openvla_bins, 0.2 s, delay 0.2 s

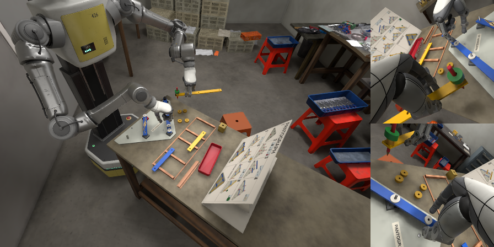R -107 -19 1009, -3 66 75, 99 -10 12, 17, tips 15 27 134, 16 74 136, 7 47 80, -11 44 71. L 11 -178 1109, -3 66 75, -16 -74 65, 16, tips 16 -33 134, 25 -65 135, 7 -65 135, -11 -47 61. Base. Camera 822, 3 -66 -75

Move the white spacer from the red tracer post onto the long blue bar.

96 116 136 128 128 128 42 128 128 128 128 128 128 128 128 128 128 128 128 128 128 128 128 128 128 4 128 128 128 128 128 128 128 128 128 128 128 128 128 128 128
